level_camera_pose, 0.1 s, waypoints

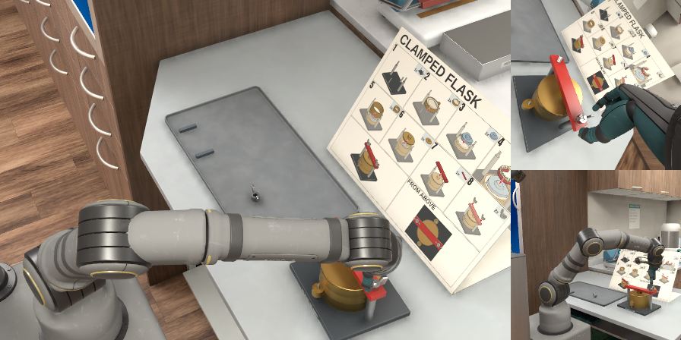R 185 892 638, -3 100 -3, 61 5 79, 23, tips 13 15 105, 13 65 106, 5 37 62. Base. Camera 1038, 0 72 70, 100 0 0
R546723410497600497561505579023t500500500i500500500m500500500 B500500500

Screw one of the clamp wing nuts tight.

R547726411498600499558502581017t500499500i500497500m500500499 B500499500
